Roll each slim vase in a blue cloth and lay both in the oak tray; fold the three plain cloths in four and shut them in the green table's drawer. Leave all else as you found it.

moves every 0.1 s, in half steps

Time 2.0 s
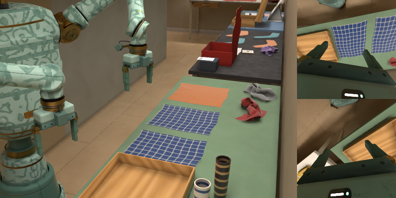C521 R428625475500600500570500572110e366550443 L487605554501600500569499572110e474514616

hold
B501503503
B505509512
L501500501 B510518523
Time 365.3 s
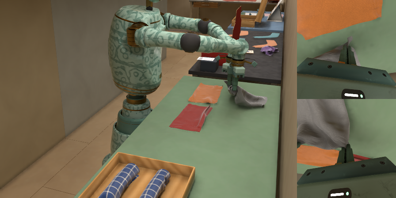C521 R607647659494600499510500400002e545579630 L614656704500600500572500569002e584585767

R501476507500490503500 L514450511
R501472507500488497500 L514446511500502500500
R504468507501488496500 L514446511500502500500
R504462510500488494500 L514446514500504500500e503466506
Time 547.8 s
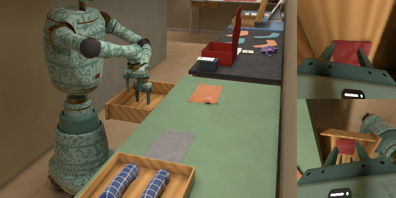C521 R478656677500600509400500500055e432583619 L489692725501600499584498445066e489621794

L501430507501490501500
R499498499 L501430507501490501492
R501494496500494500500 L504430510501484501500
R506490491500484500500 L510428510501478501492
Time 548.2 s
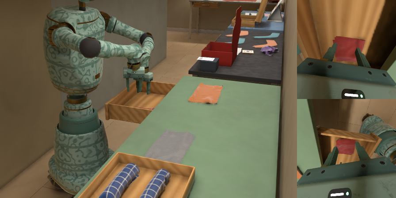C521 R478655676500600509400500497055e432583619 L490677726501600499589499455050e494612797

R510486484500474500500 L516426513501472501500
R513480482500468500500 L520424511501468501492
R514478477500464500500 L524424513501464501500
R514478477500462500500 L523430511500464500491
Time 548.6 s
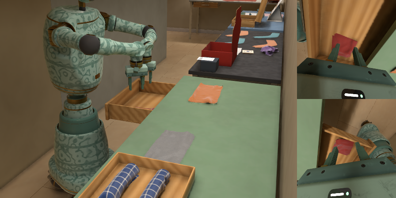C521 R481651672498600509404500473055e431579619 L495661729500600500597500478033e497601800

R513482479499466499500 L518444510500470500500
R510484484499474499500 L514458508501478501500
R506490491500486500500 L509476506501488501500
hold
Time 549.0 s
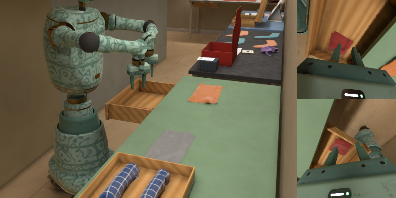C521 R483648669496600508409500458055e431577619 L497653730500600500600500491033e499593801

L500498500
hold
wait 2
B500498501
B500491503
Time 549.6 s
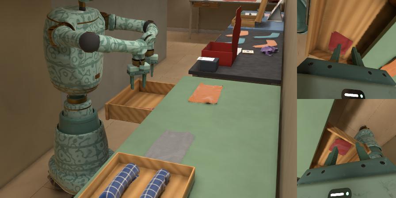C521 R483648669496600508409500458055e431577618 L497653730500600500600500491033e499593801

B500481507
R497500497 B500470511
B500461515
B500454518
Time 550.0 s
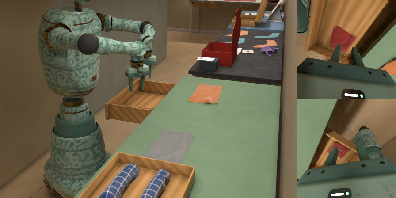C521 R481648659496600508411500455055e431577609 L493653721500600500600500495033e493593794

B500448520
B500444521
B500442522
B501442522
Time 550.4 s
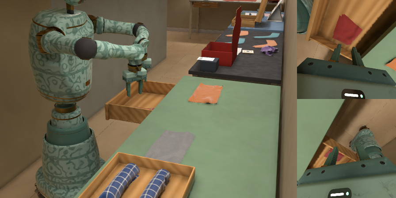C521 R479648643496600508414500449055e432577590 L487653705500600500600500501033e483593778

B501443522
B500447520
B500453518
B500459515
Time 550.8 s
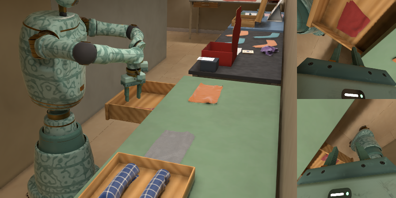C521 R478648627495600508417500444055e435577571 L482653690500600500600500507033e473593762

B500467512
B500477509
B500487505
hold
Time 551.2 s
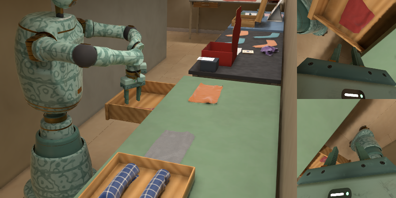C521 R477648621495600508418500442055e436577563 L481653684500600500600500509033e469593755

B502499501
B504498502
B506497504
B508496505
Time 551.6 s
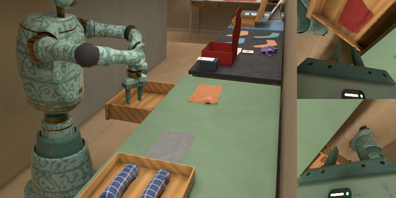C521 R480648621495600507419500442055e438577562 L482653684500600500600500510033e470593754

B510494506
B512493507
B514492508
B516491509
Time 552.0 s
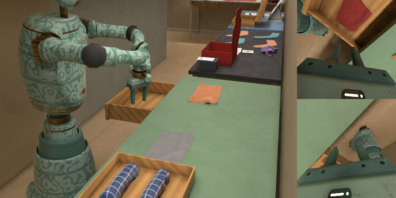C521 R486648620495600507420500440055e445577560 L487653682500600500599500512033e473593753

B517491510
B519490511
B520489511
B522488512
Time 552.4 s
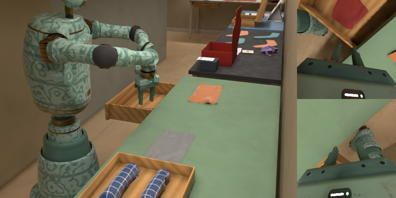C521 R495648618495600507422500437055e456577557 L495653681500600500599500515033e478593751

B523488513
B524488513
B524487514
B524487514
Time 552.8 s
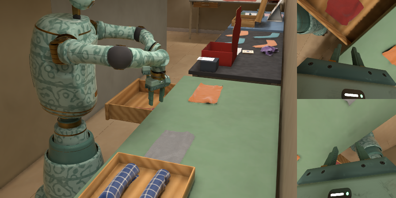C521 R507648617494600507425500434055e470577554 L504653679500600500598500519033e484593748

B525486514
B526486514
B525487515
B525487515
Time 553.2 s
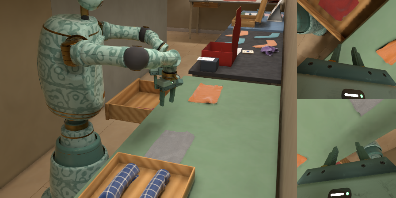C521 R518648616494600507427500431055e485577551 L512653678500600500597500523033e491593746

B525487514
B525487513
B523487513
B522487513
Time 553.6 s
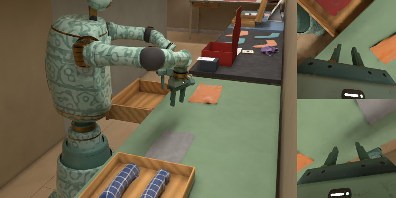C521 R531648615494600506431500428055e500577549 L523653677500600500596500528033e498593744

B521488512
B521489511
B519490511
B517491510
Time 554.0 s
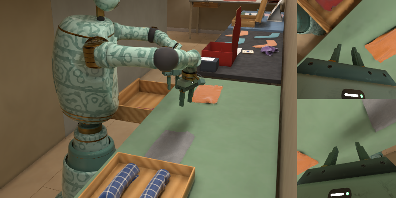C521 R541648615493600506433500426055e512577548 L531653676500600500595500531033e503593743

B516492509
B514492508
B512493507
B510495506
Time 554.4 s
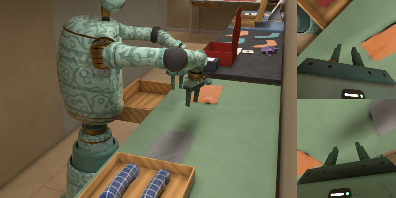C521 R548648615493600506435500424055e521577548 L536653676500600500594500533033e507593742

B508496504
B506497503
B504498502
hold
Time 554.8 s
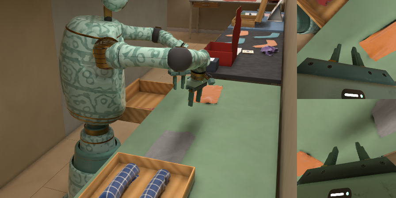C521 R550648615493600506435500424055e525577547 L538653676500600500594500534033e509593742

hold
hold
R503498486500496500500 L513498507500510500509
R506496469501490501500 L530496515500520500517
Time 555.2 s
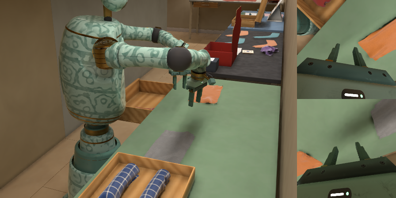C521 R551648613493600506437500422055e524576547 L540653677500600500596500529050e509594742

R508496458501486501500 L541496521500526500500
R510496450500482503500 L547496524500530500508
R511494443500480503500 L552494530501536499500
R513494442500480503500 L555494530500538497508
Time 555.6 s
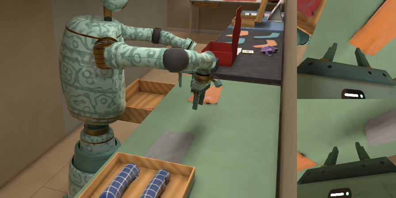C521 R553647602490599506448500415055e521575541 L550652683500600500600500505066e509595741

R514494441501480501500 L557494528499538499500
R511494441501480501500 L555494530500538500509
R510494445500482503500 L551494528501534499500
R510494450500484503500 L545494525501530499508
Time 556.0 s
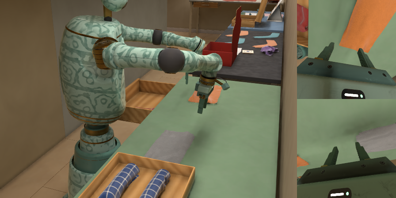C521 R556646590488599505461500408055e516574535 L562651690499600500598501479083e510596739

R510496459499486501500 L538496521500526497500
R506496469500490500500 L530498515500520497500
R503498483500494500500 L517498508501512499500
R500498494
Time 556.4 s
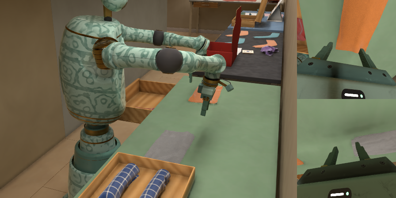C521 R557646584487599505467500406055e514574532 L567651692500600500594500467083e511597737

hold
hold
hold
L497514492500500500492
L497530480500500500484
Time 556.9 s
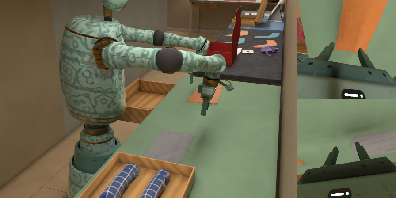C521 R557645585487599505467500406055e514574532 L567653691500600500594500467067e511597736

L496544473
L496550470499500499492
L494552469
L496552470500500500492
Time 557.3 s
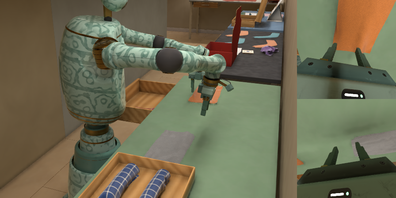C521 R557646585487599504467500406055e515574532 L566664685500600500594500467051e512603732

L496542473
L497532480
L499518490499500499500
L499506496
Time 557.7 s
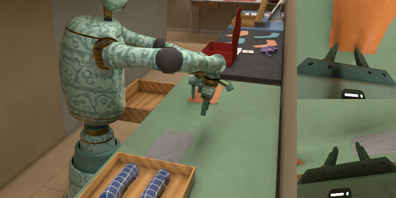C521 R557646585487599505467500406055e515574532 L566670681500600500594500467051e512608728

hold
hold
L500506500
L500512500
L500516500
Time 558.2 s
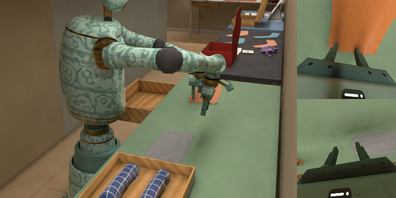C521 R557646585487599505467500406055e514574532 L566671681500600500594500467051e511608727

L499514501
L499508501
hold
hold
hold
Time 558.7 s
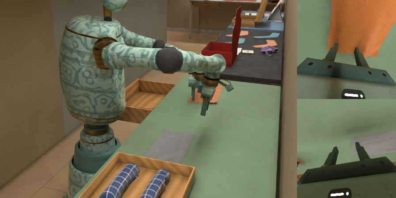C521 R557646584487599505467500406055e514574532 L566673681500600500594500466051e511609727

L494502489
L489502477
L484502468
L480502463
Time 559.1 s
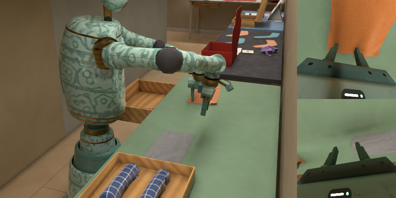C521 R557646585487599505467500406055e515574532 L565673677500600500594500467051e512610725

L479502459
L479502459
L480502460
L480502460
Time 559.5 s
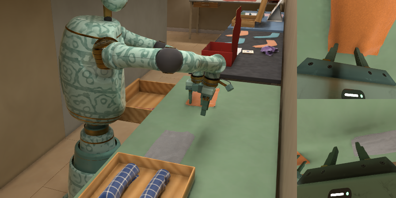C521 R557646585487599505467500406055e515574532 L561673669500600500594500467051e513610722

L484502468
L487502476
L491502486
hold
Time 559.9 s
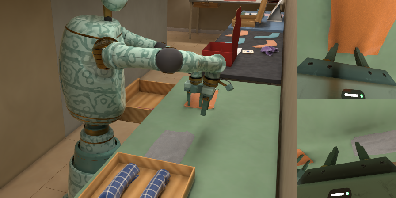C521 R557646585487599505467500406055e515574532 L558673664500600500594500467051e513610719

hold
hold
L493502490
L489502480
L486502472
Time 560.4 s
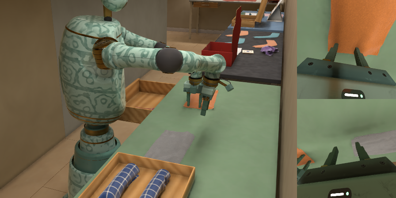C521 R557645585487599505467500406055e514574532 L557673662500600500594500467051e513610718

L484502468
L482502465
L480502463
L479502459
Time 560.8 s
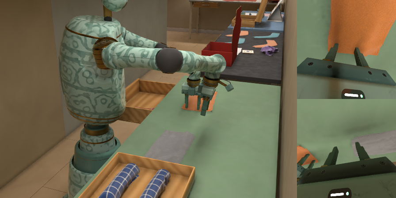C521 R557646585487599505467500406055e514574532 L554673655500600500594500467051e514611713

L477502458
L477502455
L477500455
L477500455
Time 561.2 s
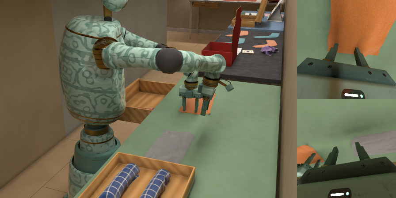C521 R557646585487599505467500406055e515574532 L550673645500600500594500466051e515611707

L477502455
L479500456
L479500459500498500500
L482500462
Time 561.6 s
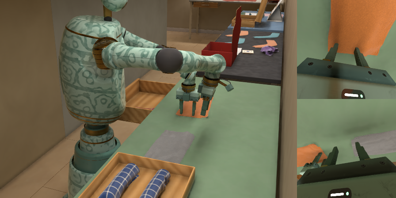C521 R557646585487599505467500406055e514574532 L546673636500600500594500467051e515611700

L483500463
L484500468
L486500472
L487500476
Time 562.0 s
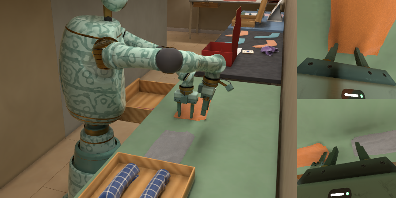C521 R557645585487599505467500406055e514574532 L543673629500600500594500467051e514611694

L490500482
L494500489
hold
hold
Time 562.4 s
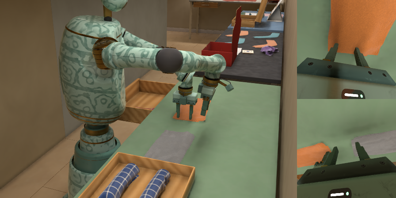C521 R557645585487599505467500406055e514574532 L542673626500600500594500467051e514611692

R503500503 L499488501
R506500508 L499476504
R510498513 L500466506
R510498516 L499462504500500500503
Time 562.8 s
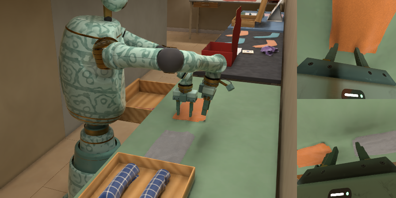C521 R559646586487599505467500406055e516574534 L542669627500600500595500467051e515609693

R510500516 L499464504
R507500518 L499468507
R507500518 L499474510500498500500
R506500520 L499478513500492500500
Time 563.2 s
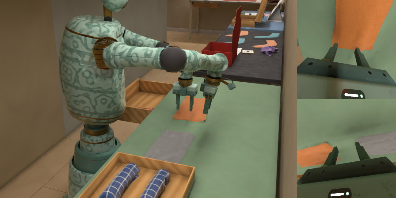C521 R561646590487599505467500406055e518574537 L541662628500600500595500468054e517605696

R506500520 L497482517499486501500
R507500518 L497482520499482501500
R507500521 L497482523497478500500
R507500521 L496484524499476499500
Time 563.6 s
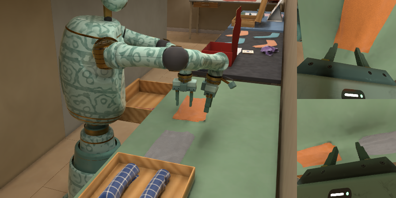C521 R562646594487599505467500406055e521574541 L541658632500600498598499480054e518602701

R507502521 L497484528500472500500
R507502521 L497486528499468501503
R506502523 L496488530497466500500
R507502524500500500503 L496486533497464500500
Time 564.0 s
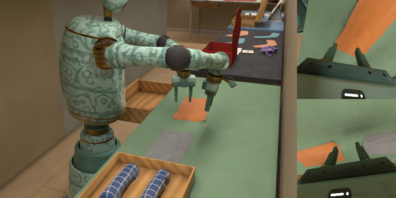C521 R564647599487599504467500406055e523575545 L540655638501600497600499503057e518599708

R509502525 L496488533497462500500
R509502528 L496490533497460500500
R509502528 L497490531497462500500
R509502528 L496492530497464500500
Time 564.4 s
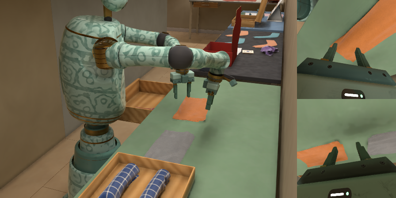C521 R566647604487599504467500406058e526576550 L540653645503600495595499532057e518596716

R510502530 L494494528497464500500
R511504531 L496494527497464500500
R511504534 L497496525497466500500
R511504540 L497498523497468500500
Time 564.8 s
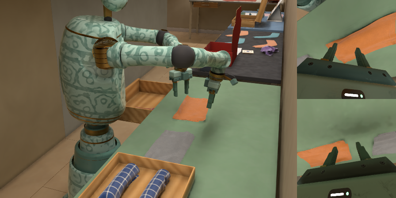C521 R568648611486599504467500406058e528577556 L539652651505600494583500556057e517593723

R511504548 L497500523499468499500
R513506558 L494500523499466499500e493500524
R514508568 L494502523497466497500
R513508575 L497502523497464497500
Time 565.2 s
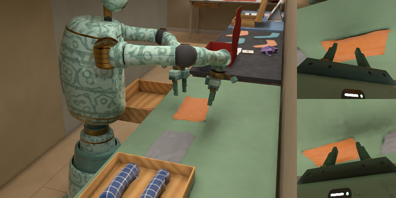C521 R571650623486599504467500406058e532579568 L538652656508600494567500575057e515593728

R513510578 L496502521497464497500
R512510576 L496502521497466497500
R510508575 L496502518497470497500
R509508568 L496502516499472499500
